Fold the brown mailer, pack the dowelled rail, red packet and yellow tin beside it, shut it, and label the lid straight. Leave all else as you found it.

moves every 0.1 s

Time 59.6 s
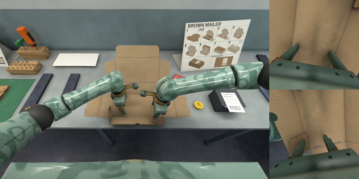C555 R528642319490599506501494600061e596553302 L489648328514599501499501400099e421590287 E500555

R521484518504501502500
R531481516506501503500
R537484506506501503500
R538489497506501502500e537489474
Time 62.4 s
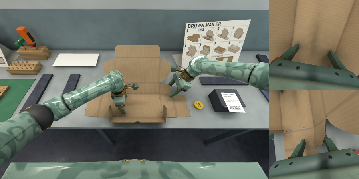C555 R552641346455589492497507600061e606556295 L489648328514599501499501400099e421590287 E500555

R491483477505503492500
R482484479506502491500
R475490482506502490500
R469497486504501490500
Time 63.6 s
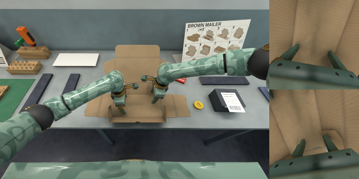C555 R528643340485599505501495600061e587548307 L489648328514599501499501400099e421590287 E500555

R501499499500500501500
R505492490500500503500
R514485486499500505500
R526480487499500508500
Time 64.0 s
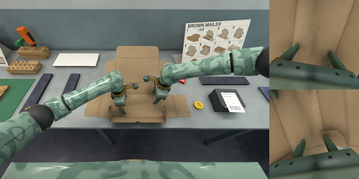C555 R530640336482598505502495600061e593545305 L489648328514599501499501400099e421590287 E500555

R534481494498500511500
R538486503497499511500
R534484509496498509500
R526474511496499507500
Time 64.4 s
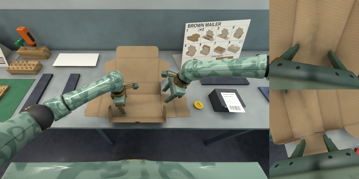C555 R545633336468595502501499600061e609544295 L488648328514599501499501400099e421590287 E500555

R513469508495499500517
R499473505495499491500e487476512
R486484503493498481540e463473528
R479495503491498473532e439477538
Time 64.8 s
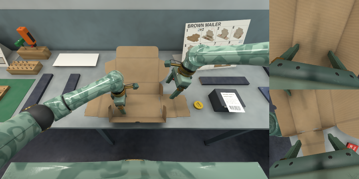C555 R546622338477597494500506600107e606536299 L488648329514599501499501400099e421590287 E500555

R481501503492499475500
R489501502496500486500
R498501501499500495500
hold
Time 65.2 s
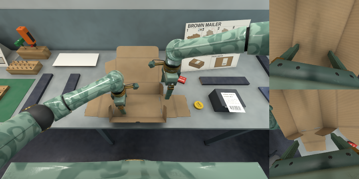C555 R541622338500599487501513599110e590532307 L489648329514599501499501400099e421590287 E500555

hold
hold
hold
R499501502
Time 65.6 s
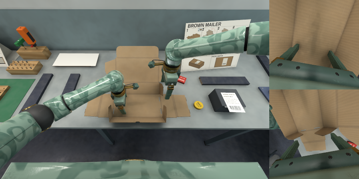C555 R541622338500599487501513599110e590532307 L489648328514599501499501400099e421590287 E500555

hold
hold
R500501502
hold
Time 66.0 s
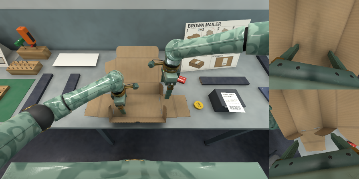C555 R541622339500599487501513599110e589532307 L489648328514599501499501400099e421590287 E500555

R500501501
R500505500
R500509499501500500500
R500512499
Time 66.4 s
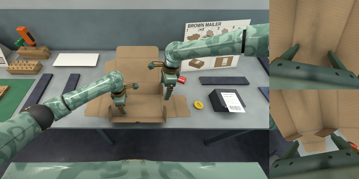C555 R541624338500599488501512599110e589533307 L489648328514599501499501400099e421590287 E500555

R501511499501500500500
R501507494501500500500
R500503489502500500500
R500502485
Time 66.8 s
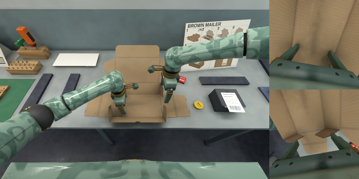C555 R541626335500600491501509600110e591534306 L489648329514599501499501400099e421590287 E500555

R501502484499500500500
R501503484497500500500
R500504485
R500507484500500500500
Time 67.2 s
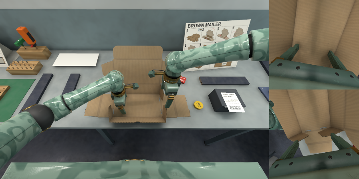C555 R541627329500600490501510600110e593533305 L489648329514599501499501400099e421590287 E500555

R500509486502500500500e509508496
R501508492502500500500e507510497
R501506500501500500492
R500506504
